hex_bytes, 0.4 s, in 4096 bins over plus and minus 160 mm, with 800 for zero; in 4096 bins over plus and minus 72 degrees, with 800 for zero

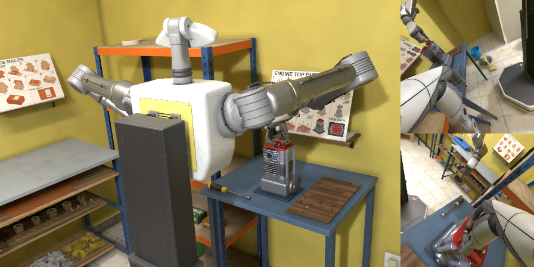R 293 577 1530, 10 99 -5, -88 11 46, 6, tips 17 35 123, 19 67 124, 7 47 76, -11 43 68. L -192 701 1604, 0 100 0, -93 0 36, 74, tips 9 10 133, 16 -112 134, 6 -47 81, -11 -43 72. Base. Camera 817, -2 31 95, 100 8 0

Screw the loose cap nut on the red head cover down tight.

7FA80F7F3807801311F108008008008008008008017FC81B80080180D7FB800802800800800498800800800800800800800800800800800800800800800
